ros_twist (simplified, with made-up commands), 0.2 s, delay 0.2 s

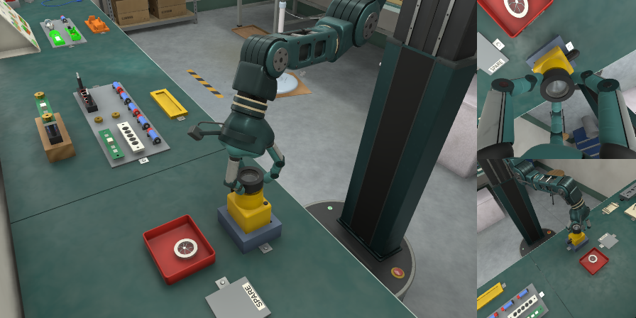R 560 138 155, -12 -7 -99, -88 -46 14, 52, tips 0 -33 152, 31 18 152, -30 17 151. Base. Camera 853 607 636, -39 -68 -62, -87 49 1

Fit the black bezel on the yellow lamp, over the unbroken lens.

twist: {linear: {x: 0.000, y: 0.000, z: 0.000}, angular: {x: 0.00, y: 0.01, z: 0.04}}
gripper: {position: 0.054}
thumb: {thumb_x: 0.000, thumb_y: -0.015, thumb_z: 0.000}
index: {index_x: 0.027, index_y: 0.011, index_z: 0.005}
middle: {middle_x: -0.025, middle_y: 0.010, middle_z: 0.005}
cmd_vel: {linear: {x: 0.000, y: 0.000}, angular: {z: 0.00}}
